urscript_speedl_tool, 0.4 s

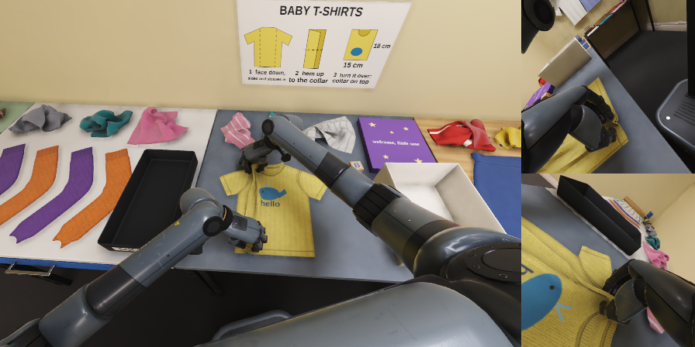R -22 647 514, 0 100 1, -100 0 5, 16, tips 18 34 121, 25 66 123, 6 68 124, -14 67 121. L -38 647 230, 1 100 -1, -100 1 6, 16, tips 17 -34 121, 25 -65 123, 6 -69 123, -14 -67 121. Base. Head -14 53. Camera 663, 0 79 61, 100 0 0

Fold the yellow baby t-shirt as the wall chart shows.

speedl(in_tool([-0.001, 0.001, 0.002, 0.00, 0.00, 0.00]), a=5) # right
rq_move(255) # right
set_thumb([-0.001, -0.003, 0.004]) # right
set_index([0.000, -0.007, 0.001]) # right
set_middle([0.000, -0.008, 0.000]) # right
set_ring([-0.001, -0.009, 0.000]) # right
speedl(in_tool([0.000, -0.001, 0.005, 0.00, 0.00, 0.00]), a=5) # left
rq_move(255) # left
set_thumb([0.002, -0.007, 0.000]) # left
set_index([-0.003, 0.011, -0.004]) # left
set_middle([0.000, 0.012, -0.003]) # left
set_ring([-0.001, 0.013, 0.000]) # left
set_base([0.000, 0.000, 0.000])
set_head([0.00, 0.00])
